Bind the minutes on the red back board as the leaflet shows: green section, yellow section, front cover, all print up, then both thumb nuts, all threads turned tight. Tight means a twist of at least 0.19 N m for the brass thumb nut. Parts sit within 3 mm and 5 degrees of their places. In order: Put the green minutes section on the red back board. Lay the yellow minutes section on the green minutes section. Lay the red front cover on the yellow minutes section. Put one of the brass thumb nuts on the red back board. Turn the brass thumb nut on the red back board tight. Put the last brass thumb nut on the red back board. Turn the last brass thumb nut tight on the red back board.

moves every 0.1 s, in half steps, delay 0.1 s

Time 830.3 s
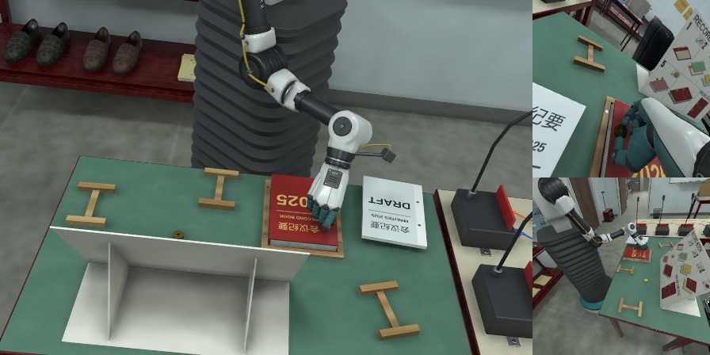C542 R562746486500600500468500405010t517529605i518565606m507543571r490540563l479539557e520701573

R501464502t500493502r500500502
R501468502t500495501r500500502l500500502
R501476502
R501488502l500500501
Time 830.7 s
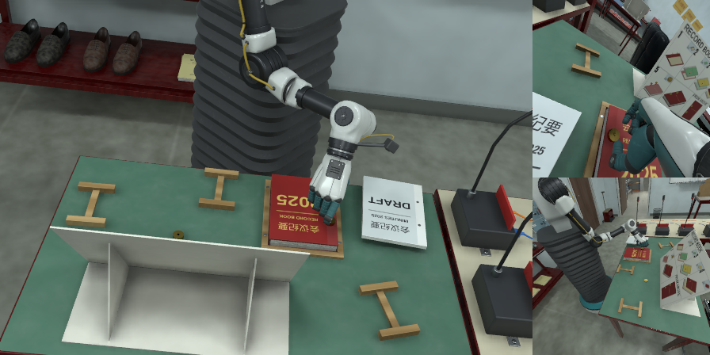C542 R562740486500600499467500405019t517522607i517571608m507543574r490540566l479539560e521701573

hold
hold
R484496500500502500500i500501500
R466490497500504500500
R438484492500508500500i500501500
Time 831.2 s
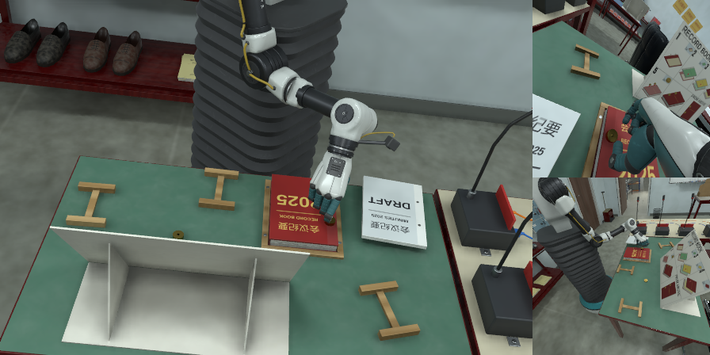C542 R560738485500600499467500406020t517522607i517571608m507543574r490540566l479539560e518701572

R414482488500512500500
R396484486500514500500
R391488485500516500500
R391494485501516502500
